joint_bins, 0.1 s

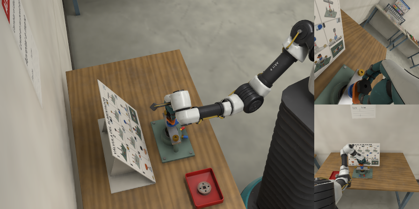R joints 38 4 69 -36 -112 90, 511 -365 179, 0 0 -100, -25 -97 0, 29, tips 14 25 124, 23 69 125, 5 68 125, -10 42 56, -22 42 51. Torso joints 447. Base. Camera 1062 681 1562, -28 -61 -74, -88 48 -5

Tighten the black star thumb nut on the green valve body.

128 128 128 128 128 128 37 126 118 132 129 134 130 128 132 130 128 129 128 128 128 128 128 128 128 128
